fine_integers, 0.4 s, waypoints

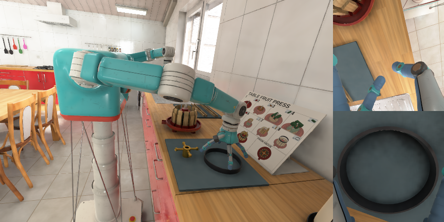R 578 -309 41, 0 0 -100, 21 98 0, 126, tips 0 -94 108, 95 0 109, 0 95 109, -92 0 110. L 373 243 243, 0 0 -100, -85 -52 0, 20, tips 0 17 123, 96 0 109, 0 -16 123, -96 0 109. Base. Camera 242 -845 416, 13 94 -32, 99 -11 8
57792,-30912,4059,3371,31203,51,12610,0,-9431,10802,9457,0,10899,0,9463,10898,-9244,0,11033,37293,24278,24273,-27395,15345,69,1971,0,1662,12302,9573,0,10860,0,-1649,12264,-9570,0,10862,0,0,0

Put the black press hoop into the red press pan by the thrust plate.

57666,-31060,1796,3371,31216,48,12610,0,-8607,11363,8264,0,11713,0,8275,11709,-8043,0,11746,37317,24280,24263,-27398,15345,78,1992,0,1684,12309,9585,0,10848,0,-1734,12285,-9581,0,10852,-9,3,-6
